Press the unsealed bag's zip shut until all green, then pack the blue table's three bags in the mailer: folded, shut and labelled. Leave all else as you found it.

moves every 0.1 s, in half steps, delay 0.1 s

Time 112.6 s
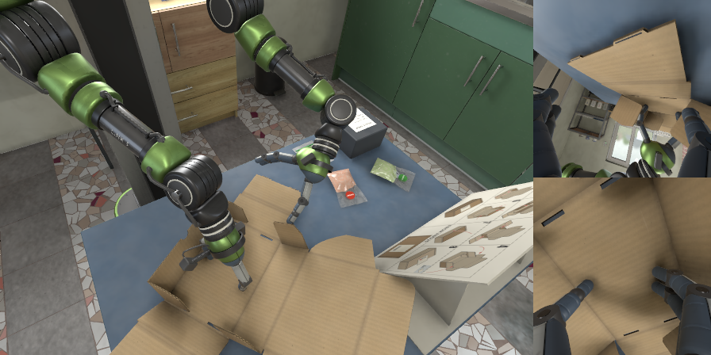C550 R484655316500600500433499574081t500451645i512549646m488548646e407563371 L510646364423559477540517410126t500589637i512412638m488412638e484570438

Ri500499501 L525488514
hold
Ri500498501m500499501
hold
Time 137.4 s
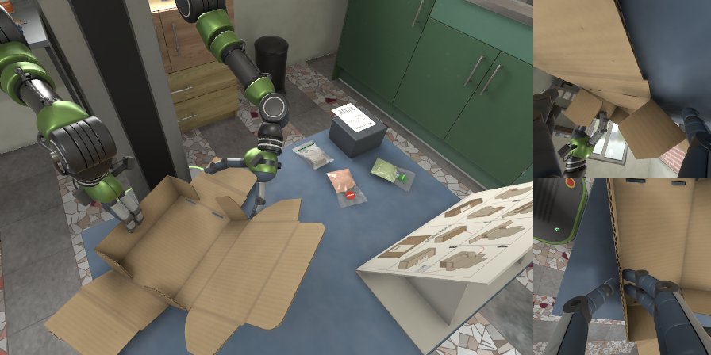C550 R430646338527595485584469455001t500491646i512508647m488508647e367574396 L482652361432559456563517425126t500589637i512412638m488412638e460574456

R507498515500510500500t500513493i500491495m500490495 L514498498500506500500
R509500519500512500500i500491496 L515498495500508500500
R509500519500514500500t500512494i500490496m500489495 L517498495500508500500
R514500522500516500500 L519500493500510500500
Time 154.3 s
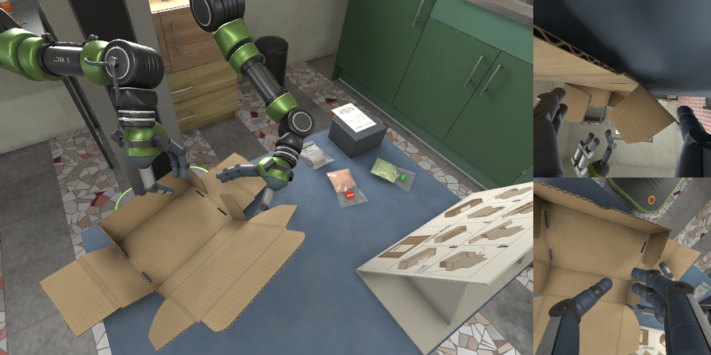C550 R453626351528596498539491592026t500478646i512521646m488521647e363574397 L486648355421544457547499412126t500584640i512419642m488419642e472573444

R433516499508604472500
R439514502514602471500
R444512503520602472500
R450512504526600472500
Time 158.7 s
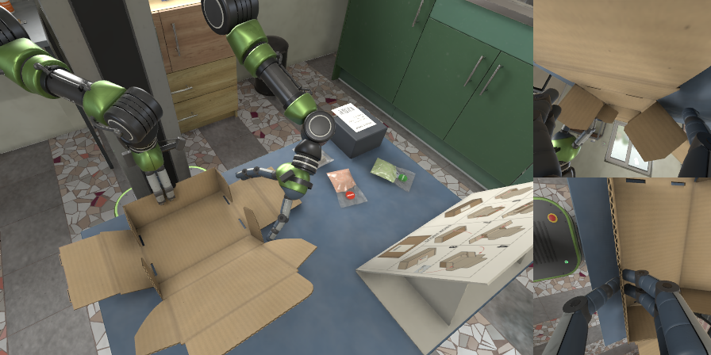C550 R445646356516595473550469419000t500492645i512507646m488507647e368574395 L498652354423559476541517410126t500589636i512412638m488412638e482570434

L517498491500508500500
R501498504500496500500 L503500493
R498498500500490500500 L489502492502502498500
R498498500500488500500 L478504487
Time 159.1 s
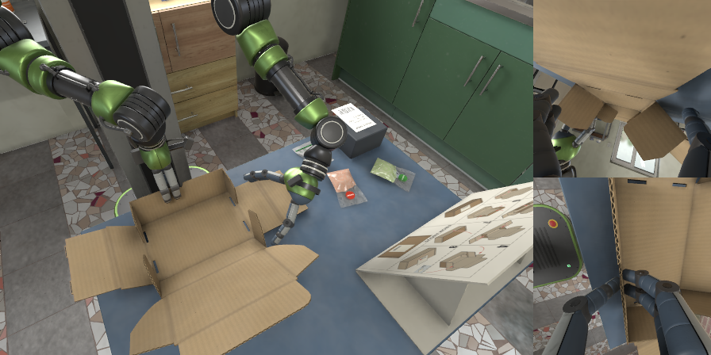C550 R448646358515595473547469417000t500492645i512507646m488507647e370574394 L501652352421558481536518408126t500589636i512412638m488412638e487567429

L471504484504498497500
L475502486
R498500500500498500500 L484496490500502500500
L491492495498504502500
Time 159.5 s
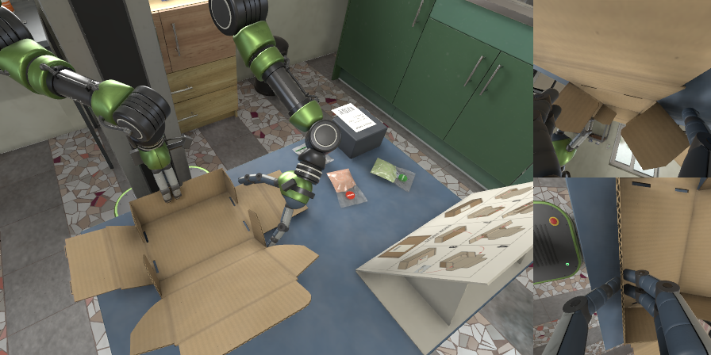C550 R447646358516595474551469420000t500492645i512508647m488507646e370574394 L497653350422560481536519409126t500589636i512412638m488412638e486568429

hold
hold
hold
hold
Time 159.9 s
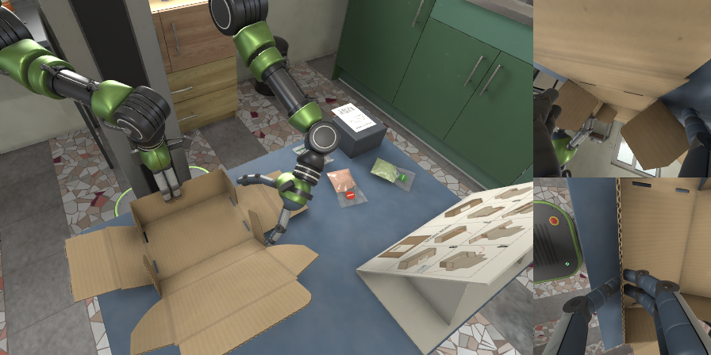C550 R447646357516595474552469420000t500492645i512508647m488507646e370574394 L497652349421559482535519408126t500589636i512412638m488412638e486567428

hold
L498498502
Ri500489495m500490496
hold
L498496502
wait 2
R498498502
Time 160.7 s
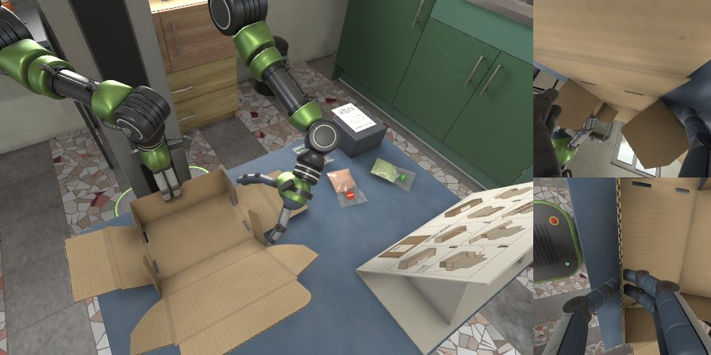C550 R447646357516595474552469420000t500492645i512508646m488507646e370574394 L496652349421559482535519408126t500589636i512412638m488412638e486567428

L498500500
L500502490500502498500
L503506479500504498500
L499506472500506498500
L496506474500506498500
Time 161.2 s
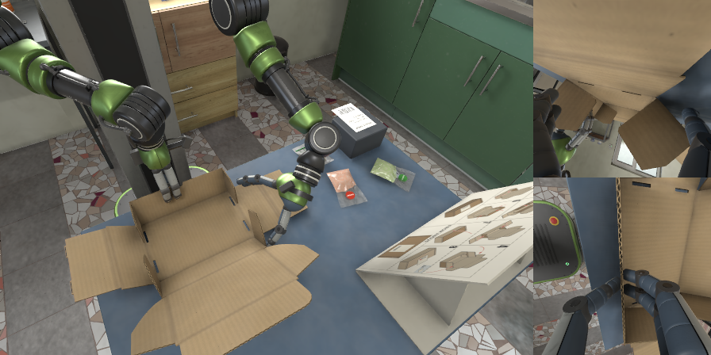C550 R447646358516595474552469420000t500492645i512508646m488507646e370574394 L497652348421559483534518408126t500589636i512412638m488412638e487567426

L491498483498508498500
L493492493496508501500
L494490501
hold
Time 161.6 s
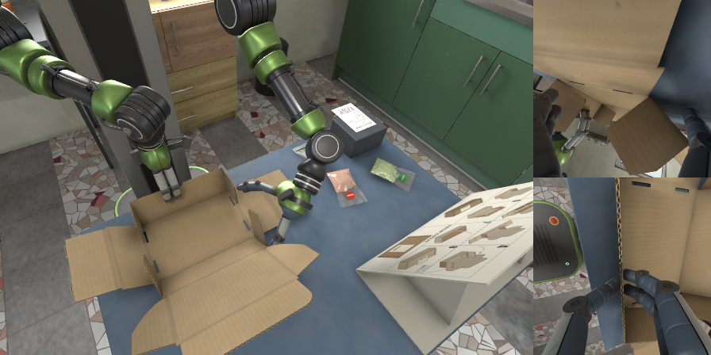C550 R447646358516595474552469420000t500492645i512508646m488507646e370574394 L496653344421559486530517406126t500589636i512412638m488412638e490564421

L498494502
hold
hold
hold
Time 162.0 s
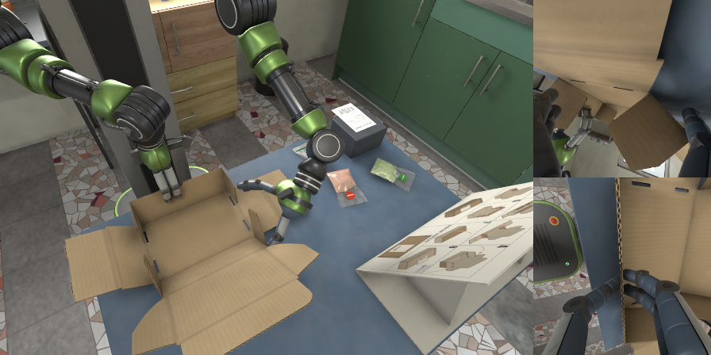C550 R447646358516595474552469420000t500492645i512508646m488507646e370574394 L496652345420559486529517406126t500589636i512412638m488412638e490564421

Rt500509496i500491496m500493497
Rt500503499i500497499m500497499
Rt500499500i500501500m500501500
Rt500498500i500502500m500502500
Rt500497500i500503500m500503500
Rt500496500i500504500m500504500
Rt500488500i500512500m500512500
Rt500481500i500519500m500519500
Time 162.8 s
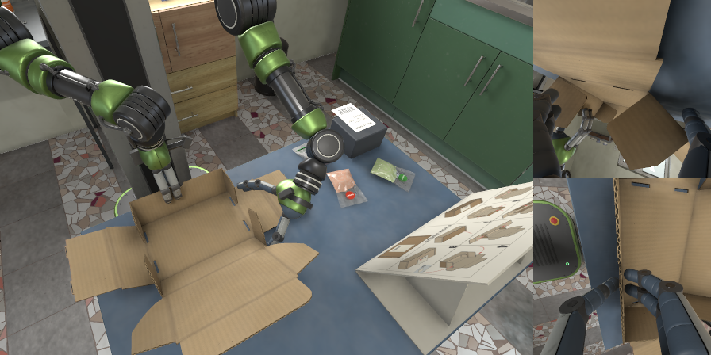C550 R447646358516595474552469420007t500487646i512512647m488511647e370574394 L496652345420559486529517406126t500589636i512412638m488412638e490564421

Rt500476500i500525500m500525500
Rt500474500i500527500m500528500
Rt500473500i500528500m500528500
Rt500476499i500524499m500525499
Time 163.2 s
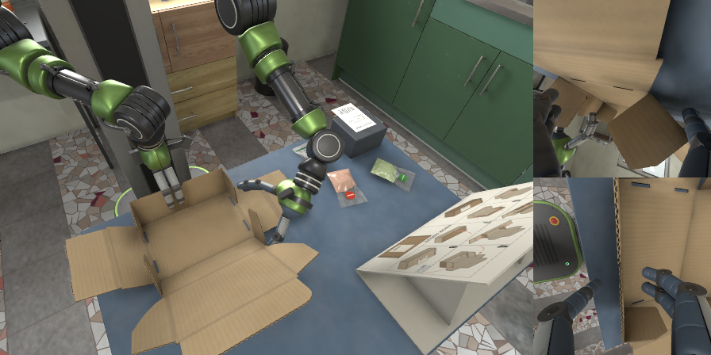C550 R447646358516595474552469420063t500459646i512540647m488539647e370574394 L496652345420559486529517406126t500589636i512412638m488412638e490564421

Ri500515499m500516499
hold
Rm500503500
hold
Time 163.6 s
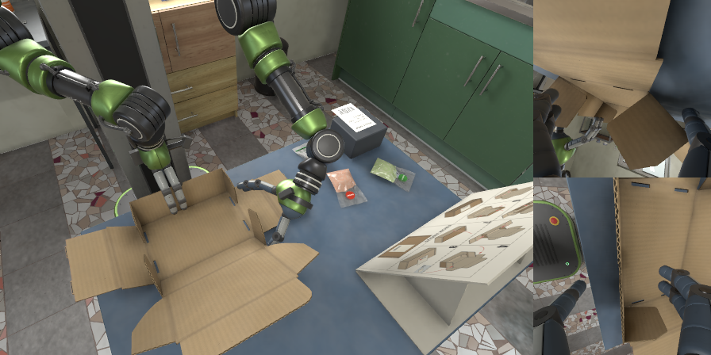C550 R447646358516595474552469420102t500440645i512559646m488559647e370574394 L496652345420559486529517406126t500589636i512412638m488412638e490564421

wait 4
R496496501500500498500
R491476506495502495500
R485454510489504492500
R484440513483498493500
R487438506479486495500
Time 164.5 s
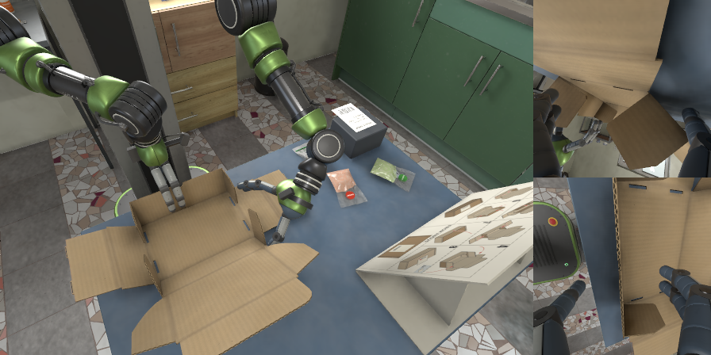C550 R447643358518594472550466420102t500440645i512559646m488559647e367574395 L496652344420559486529517406126t500589636i512412638m488412638e490564421

R502450488476456502500
R515462469471426511500
R527472457469402519500
R531478456468392526500
